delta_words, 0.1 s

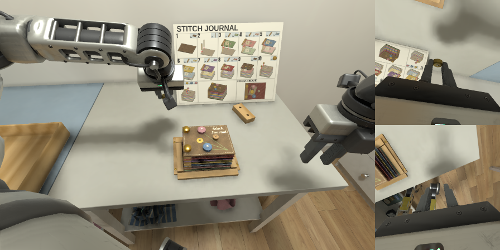R 271 293 190, 0 100 0, 100 0 -10, 31. L -70 297 420, -4 86 50, -100 0 -9, 22. Base. Head 25 46. Camera 439, 0 72 70, 100 0 0

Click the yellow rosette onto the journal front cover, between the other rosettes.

R right 0 L right 38 up 1 near 52 tipaway 0 close 22 B500500500
